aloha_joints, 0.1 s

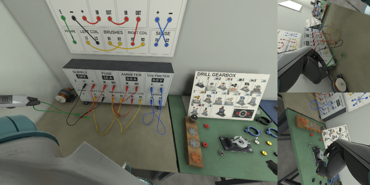R joints -8 30 25 129 52 -83 -51, 376 -371 163, 30 -26 -92, 66 75 0, 11, tips 18 28 106, 17 66 108, 6 43 74. L joints -40 33 85 97 96 -91 -107, 145 645 215, 41 37 -83, -67 74 0, 0, tips 17 -41 107, 19 -52 108, 7 -45 63. Torso joints 407. Base. Head 29 46. Camera 109 39 625, 61 33 -72, 48 -88 0
[-0.700, 0.567, 1.477, 1.690, 1.676, -1.581, -1.864, 0.00, 0.017, -0.041, 0.107, 0.019, -0.052, 0.108, 0.007, -0.045, 0.063, -0.142, 0.517, 0.436, 2.260, 0.914, -1.447, -0.898, 0.12, 0.018, 0.028, 0.106, 0.017, 0.066, 0.108, 0.006, 0.043, 0.074, 0.407, 0.000, 0.000, 0.000, 0.499, 0.798]

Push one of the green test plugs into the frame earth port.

[-0.727, 0.660, 1.552, 1.695, 1.736, -1.643, -1.794, 0.00, 0.021, -0.061, 0.092, 0.023, -0.034, 0.093, 0.007, -0.045, 0.063, -0.141, 0.517, 0.437, 2.259, 0.914, -1.447, -0.898, 0.12, 0.018, 0.028, 0.107, 0.017, 0.066, 0.107, 0.006, 0.043, 0.073, 0.407, 0.000, 0.000, 0.000, 0.499, 0.798]
